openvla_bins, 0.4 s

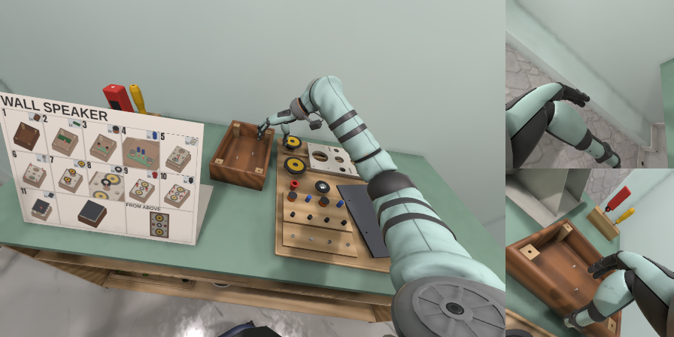R 65 -94 589, -13 68 73, -97 -25 7, 71, tips 13 -2 105, 18 82 106, 3 81 106. L -609 -72 152, -33 39 86, 50 85 -20, 81, tips 13 10 103, 18 -89 104, 3 -90 105. Base. Head -25 32. Camera 477, 12 -68 -72

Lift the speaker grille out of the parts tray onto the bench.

128 127 127 128 128 128 253 128 126 127 128 129 127 128 130 128 128 127 127 128 128 128 255 128 128 128 128 128 128 128 128 128 128 128 128 128 128
